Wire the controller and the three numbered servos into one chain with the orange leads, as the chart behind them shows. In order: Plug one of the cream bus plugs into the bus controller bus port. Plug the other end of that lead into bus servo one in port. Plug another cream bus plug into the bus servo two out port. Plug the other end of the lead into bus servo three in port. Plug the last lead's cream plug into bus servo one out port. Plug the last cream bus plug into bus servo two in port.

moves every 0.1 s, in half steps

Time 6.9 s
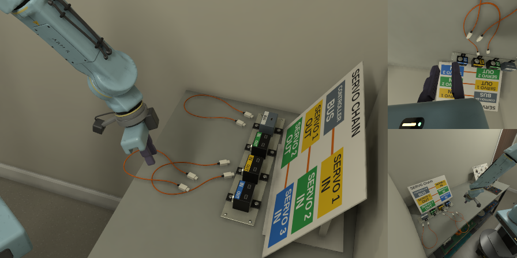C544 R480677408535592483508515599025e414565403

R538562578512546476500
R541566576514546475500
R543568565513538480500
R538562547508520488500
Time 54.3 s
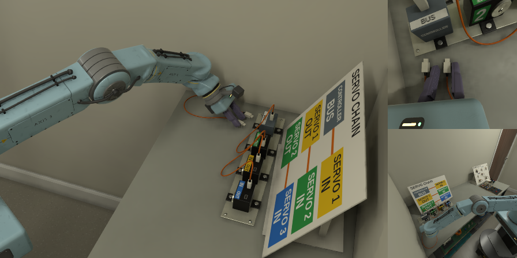C544 R533713472563571468456499410025e451642434

R501498502500500500475
R500500500
hold
R500500500
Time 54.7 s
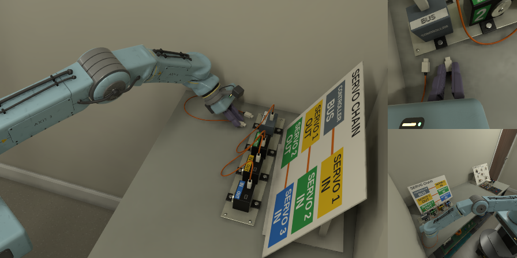C544 R533713472563571468456499410012e451642434

hold
hold
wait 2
R500490500
R500476500503504497500
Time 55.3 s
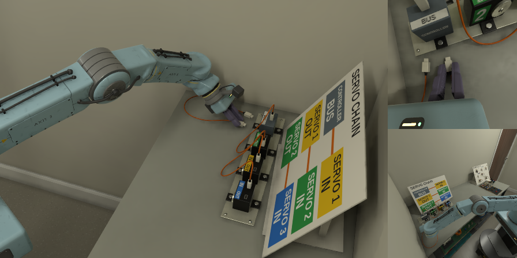C544 R533712472563571468456499410012e451642434

R500456500523524488500
R499444498543546478500e501452482
R499438487552556475500
R500440478556560473500
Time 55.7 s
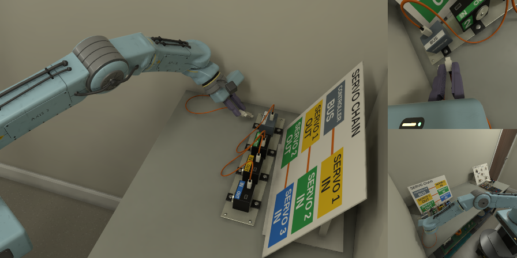C544 R533701471564571469434529431012e451632431

R498452468554558474500
R496468458552556475500
R495478450552554475500
R494486447550554475500
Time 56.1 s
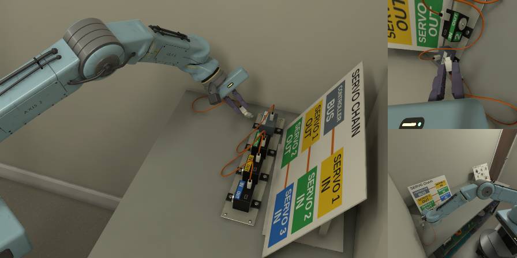C544 R533693462565570472424562481012e451618424

R493492445551554477500e510460460
R495496446551554477500e510466455
R495496444551554477500
R493496445552554479500e508470451
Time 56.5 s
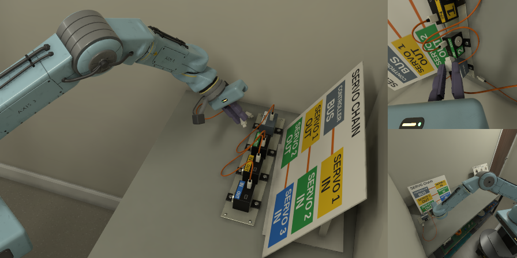C544 R531692450566570473440571536012e453609415

R495496444554554478500e510472449
R496496441556556478500e506472450
R496496441556558478500e504474451
R498496441558558477500e506476450
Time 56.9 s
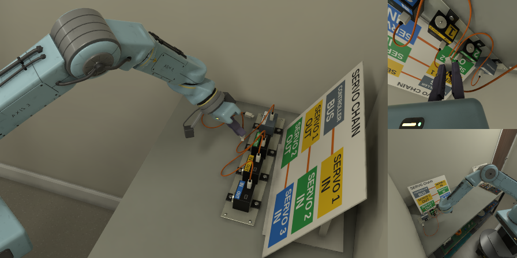C544 R530691437566571474475553581012e454603404

R504500440559560476500e509484447
R512502439561562475500e512494444
R524510447556556479500
R536518466543542485500
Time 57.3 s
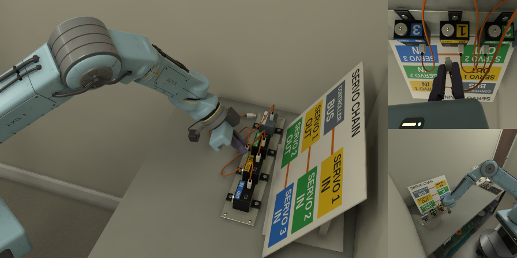C544 R533691425567570476522512597012e457602392

R536524481526526490500
R522526491511512496500
R511520496
R504514499
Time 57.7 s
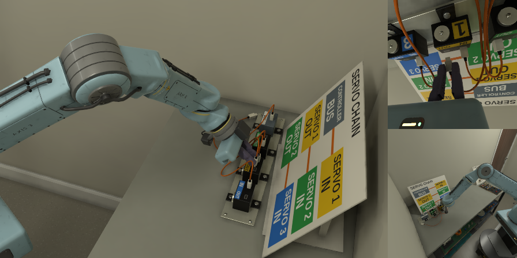C544 R538697422567570477534499594012e461608390

R502508499
R500502500
hold
hold
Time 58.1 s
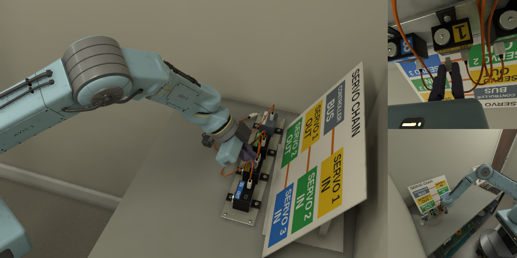C544 R539698422567570477533499594012e461608391

hold
hold
hold
hold
